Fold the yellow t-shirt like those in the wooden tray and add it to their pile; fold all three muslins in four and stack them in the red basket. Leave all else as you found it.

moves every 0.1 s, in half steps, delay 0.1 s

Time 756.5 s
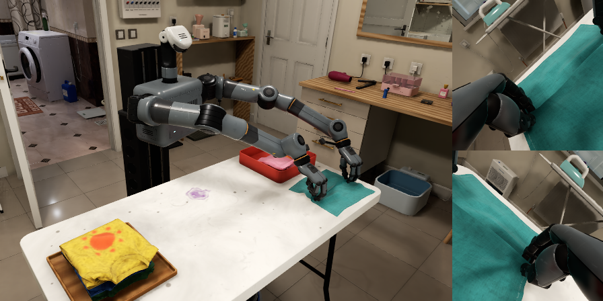C525 R594673530504600496571494429000t518544621i525560624m506559624r487542557e492596524 L637674565504600494449507586000t518458622i524442625m506443624r486457557e554609637

Rm500493497r500501500
hold
hold
Rm500493497
hold
Ri499491497
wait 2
R500498500 L500500500
R500494500 L500496500500498500500
R502492500 L500492500
R502490498 L500490500502498500500
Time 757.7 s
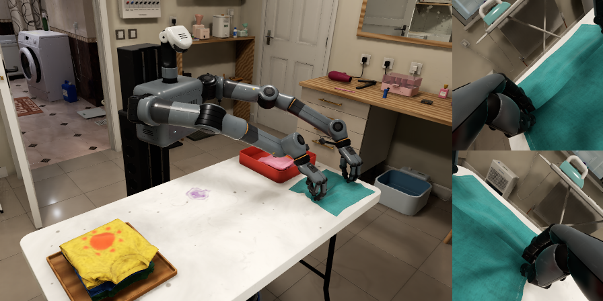C525 R594673530504600496571494430000t518544621i525560624m506558624r486543556e491596524 L637674565503600494448507585000t518458622i524442625m506443624r486457557e554608638

R500490498502500502500 L500488500
R500490500 L498488500
R500488500 L500488500500498502500
R500488500 L500488500
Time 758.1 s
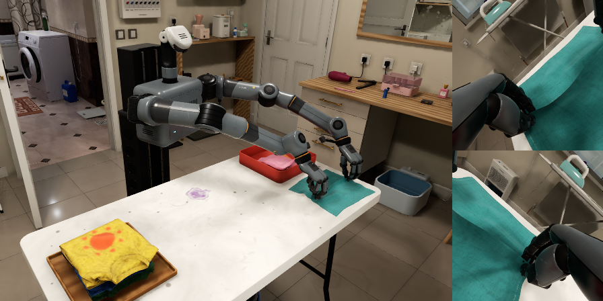C525 R594671530503600497571495429000t518544621i525560624m506558624r486543556e491595524 L637671565503600495447506585000t518458622i524442625m506444624r486457557e555606638

R500488500 L498488500502498502500
R502488500502498500500 L498486502
R502486498 L498486502502498502500
R500486498502500500500 L498486502
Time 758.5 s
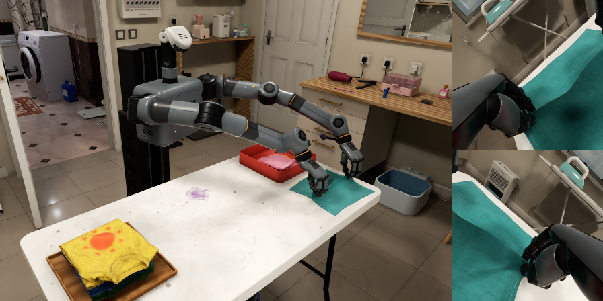C525 R595668530503600498571496430000t518544621i525560624m506558624r486543556e491594523 L637669565502600496446504584000t518458622i524442625m506444624r486457557e555604638

R500486500502500500500 L498484502500498502500
R500484498502498500500 L498484504502496502500
R500484498502498500500 L496482504
R500486498 L494482504500498502500
